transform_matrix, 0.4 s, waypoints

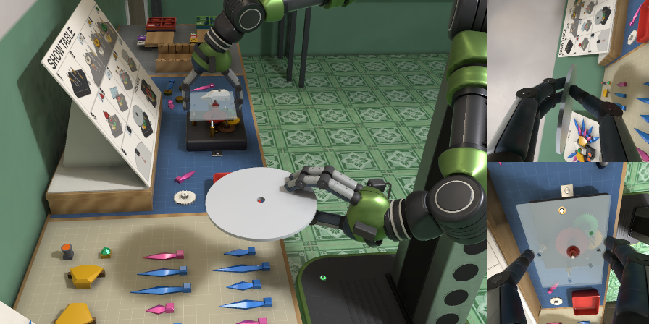R 494 -127 87, 0 0 -100, -100 1 0, 103, tips 0 -60 146, 12 60 147, -12 60 147. L 384 335 177, 88 -45 17, 15 -8 -98, 0, tips 0 9 144, 12 -7 146, -12 -6 146. Base. Camera 528 928 625, -9 -83 -56, -100 9 2
right matrix: -0.006 -1.000 0.001 0.494 -1.000 0.006 -0.001 -0.127 0.001 -0.001 -1.000 0.087; gripper: 0.103; thumb: 0.000 -0.060 0.146; index: 0.012 0.060 0.147; middle: -0.012 0.060 0.147
left matrix: -0.459 0.153 0.875 0.384 -0.888 -0.082 -0.452 0.335 0.003 -0.985 0.173 0.177; gripper: 0.000; thumb: 0.000 0.009 0.144; index: 0.012 -0.007 0.146; middle: -0.012 -0.006 0.146
base: 0.000 0.000 0.000

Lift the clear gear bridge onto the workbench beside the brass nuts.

right matrix: -0.069 -0.998 0.000 0.497 -0.998 0.069 -0.001 -0.147 0.001 0.000 -1.000 0.122; gripper: 0.087; thumb: 0.000 -0.042 0.147; index: 0.012 0.047 0.148; middle: -0.012 0.046 0.148
left matrix: -0.459 0.154 0.875 0.384 -0.889 -0.081 -0.452 0.335 0.001 -0.985 0.174 0.177; thumb: 0.000 -0.016 0.130; index: 0.012 0.020 0.129; middle: -0.012 0.017 0.132
